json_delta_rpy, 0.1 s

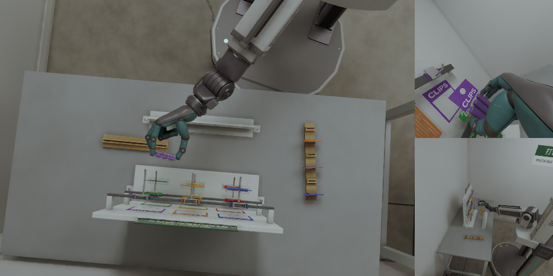R 685 -218 986, 97 17 -19, 19 -98 11, 52, tips 15 13 122, 23 80 123, 6 79 123, -8 28 64, -17 31 57. Base. Camera 714 -91 2066, -9 -3 -99, -34 94 0

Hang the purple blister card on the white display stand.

{"arm": {"position": {"x": 0.8, "y": -4.2, "z": 8.9}, "rotation": {"roll": 0.7, "pitch": -0.9, "yaw": 1.7}, "grip": 0.40}}
